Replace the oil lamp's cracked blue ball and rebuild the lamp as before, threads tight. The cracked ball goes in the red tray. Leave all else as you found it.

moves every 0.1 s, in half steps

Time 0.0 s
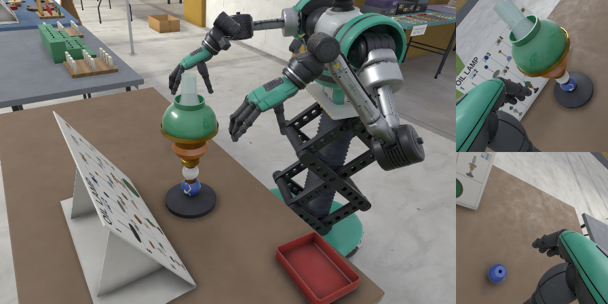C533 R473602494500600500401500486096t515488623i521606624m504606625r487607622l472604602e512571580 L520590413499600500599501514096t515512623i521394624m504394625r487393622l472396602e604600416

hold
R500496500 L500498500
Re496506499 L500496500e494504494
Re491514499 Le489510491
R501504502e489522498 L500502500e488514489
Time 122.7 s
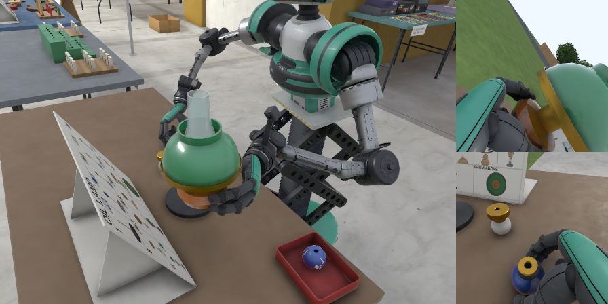C533 R461649491532581451416500446051t515512625i524577626m506578626r490540566l478539559e485594610 L493594365408495460460495592079t513503625i523409626m505407625r492470578l478458551e602624429

Rt500504500i500495500m500494500
Rt500504500i500494500m500500499
Rt500499500i500495500
Rt500503500i499498500m500497499
Rt501512499i499495499m500492499r500500498l500500498
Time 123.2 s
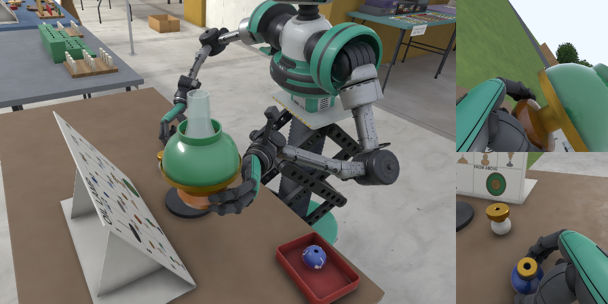C533 R461649491532581451416500446047t515513625i524573626m506576625r490540566l478539559e485594610 L493594365408495460460495592079t513503625i523409626m505407625r492470578l478458551e602624429

Rt502521497i499491498m500488498r500500497l501500497
Rt502523495i499490497m500489497
Rt502524495i499488497m500488497r500500497l501501497
Rr500500497
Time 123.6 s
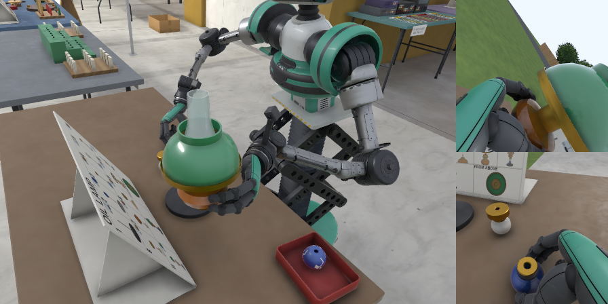C533 R461649491532581451416500446043t515515624i524572625m506574625r490540562l479540556e485594610 L493594365408495460460495592079t513503625i523409626m505407625r492470578l478458551e602624429

R501496502l501501498
R501484502r500500497l500500498
R501470502
R500466500r500501497l500500498
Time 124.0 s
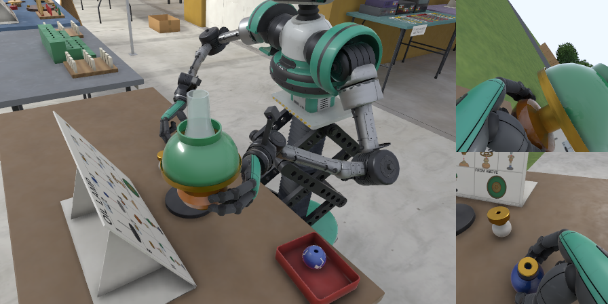C533 R462646491532581451416500446043t515515624i524572625m506574625r490540559l479540553e485593611 L493594365408495460460495592079t513503625i523409626m505407625r492470578l478458551e602624429

R501470502
R501480502
Rr500501498l500501499
hold
hold
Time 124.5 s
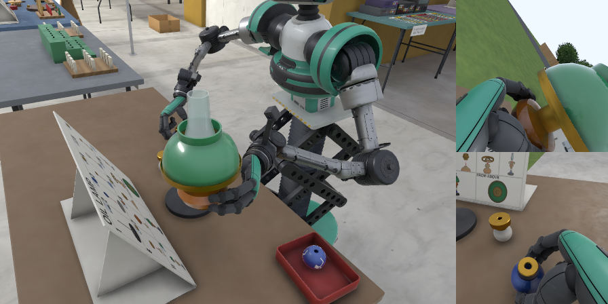C533 R461643492532581451416500446043t515515624i524572625m506574625r490542557l478541552e485591611 L493594365408495460460495592079t513503625i523409626m505407625r492470578l478458551e602624429

R504486482
R510470461500502500500r499501499l500501499
R513454434
R516444418501502502500
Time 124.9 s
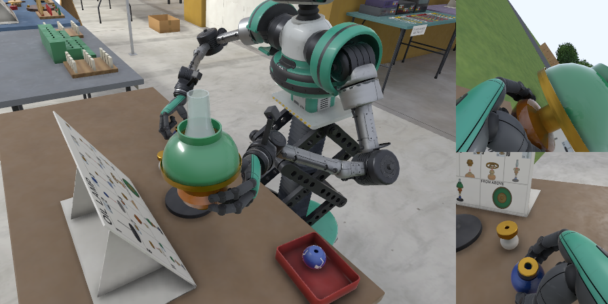C533 R463638484532581451415500447043t515515624i524572625m506574625r490542556l478542551e482593605 L493594366408495460460495592079t513503625i523409626m505407625r492470578l478458551e602624429

R518436405501502502500e462506414
R521430400e463500403
R520430398500504500500e466494395
R520428398e473490391
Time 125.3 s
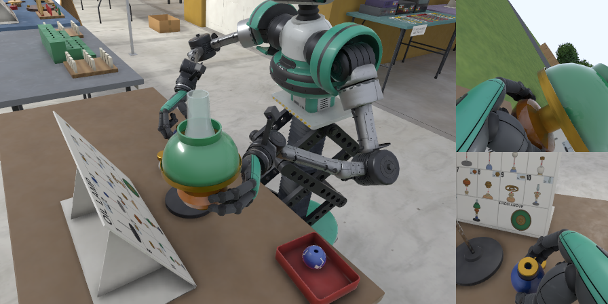C533 R467625464531581451415500448043t515515624i525572625m506574625r490543556l478542551e475594586 L493594365408495460460495592079t513503625i523409626m505407625r492470578l478458551e602625429

R520428398501504502500e481482388
R521430400m500487496r500501500e487476388
R521434406501502502500e494472396
R518442418e501472409
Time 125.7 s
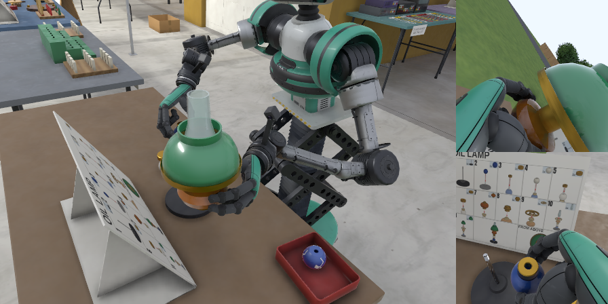C533 R470613445529582451414500449043t515515624i525572625m506573625r490543556l478542551e472589564 L493594365408495460460495592079t513503625i523409626m505407625r492470578l478458551e602625429

R513454439e506476432
R510468461498502501500e506482456
R504482482
hold
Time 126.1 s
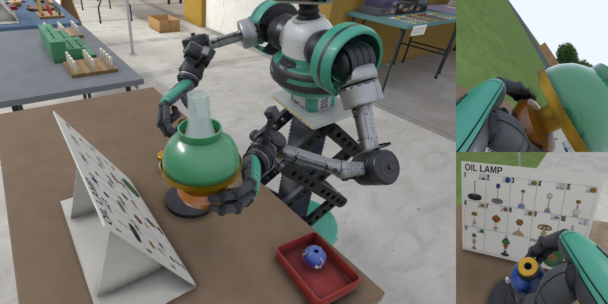C533 R473605433529582450413500450043t515515624i525572625m507573625r490543556l478542551e473585553 L493594365408495460460495592079t513503625i523409626m505407625r492470578l478458551e602624429

hold
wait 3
R501498504
hold
R501498504
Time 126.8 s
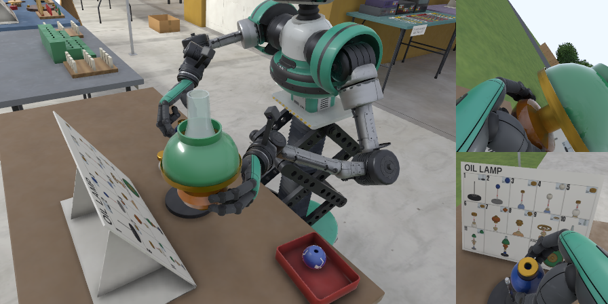C533 R472605433529582450413500450043t515515624i525572625m507573625r490543556l478542551e473585553 L493594365408495460460495592079t513503625i523409626m505407625r492470578l478458551e603624429

Rt503523496m499487496
hold
hold
R510498486503500501500
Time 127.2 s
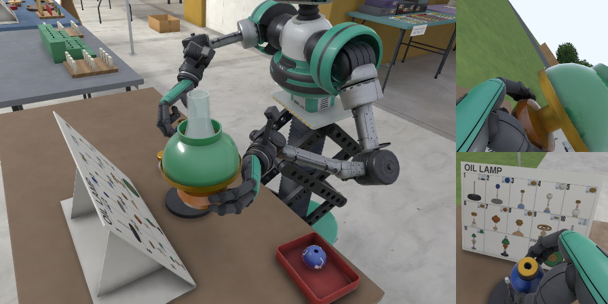C533 R472605433529582450413500450043t516515624i524572625m506573625r490543556l478542551e473586553 L493594365408495460460495592079t513503625i523409626m505407625r492470578l478458551e603624429

R517500471
R524502460
R521504463
R516506473501500502500
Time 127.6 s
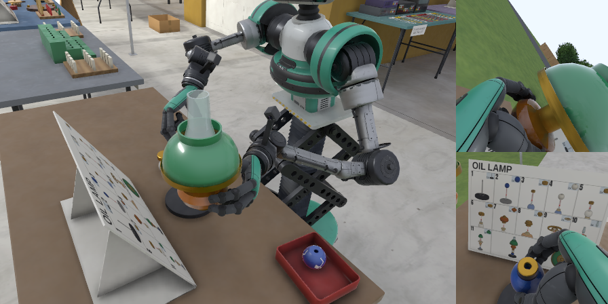C533 R476607425528583451413500450043t516515624i524572625m506573625r490543556l478542551e475585546 L493594365408495460460495592079t513503625i523409626m505407625r492470578l478458551e602624429

R510510486
R505512496
R503514501
R503514501
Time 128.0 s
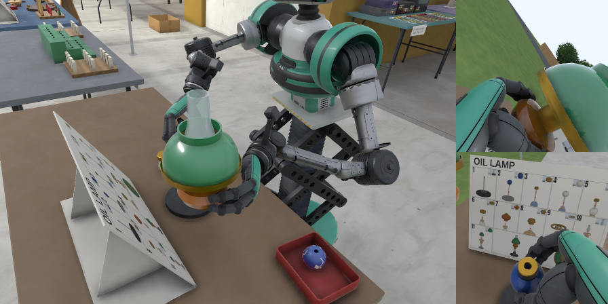C533 R477609424528583452413500450043t516515624i524572625m506573625r490543556l478542551e476586544 L493594365408495460460495592079t513503625i523409626m505407625r492470578l478458551e602624429

R503514501
hold
R501500502
hold
